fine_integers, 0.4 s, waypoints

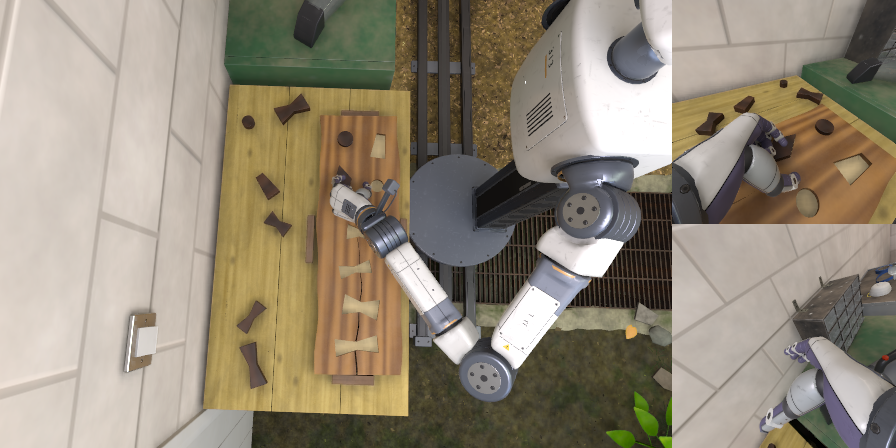R 531 -251 1282, 82 36 -45, 40 -92 1, 96, tips 15 -12 123, 21 106 124, 4 106 125, -13 107 122, -28 104 102. L 452 85 920, -17 -60 -78, -97 25 1, 29, tips 15 -15 124, 17 -73 125, 6 -44 74, -10 -40 66, -21 -39 59. Base. Camera 492 375 1974, 0 -17 -98, -100 -3 1
53084,-25138,128179,-24521,-5176,-15212,9600,1496,-1204,12306,2111,10565,12424,395,10633,12532,-1254,10669,12162,-2814,10437,10222,45191,8465,92043,15629,-20114,5382,2877,1515,-1469,12421,1674,-7312,12479,650,-4381,7418,-967,-4004,6577,-2127,-3864,5946,0,0,0

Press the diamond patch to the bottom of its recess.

53737,-25072,127950,-24561,-5171,-15141,9600,1492,-1200,12307,2113,10562,12425,393,10631,12533,-1256,10665,12164,-2815,10434,10224,44909,8707,92789,15767,-19920,4815,4055,1501,-1473,12420,190,-9463,12273,651,-4382,7430,-972,-3997,6545,-2071,-3872,5892,1,-7,-2
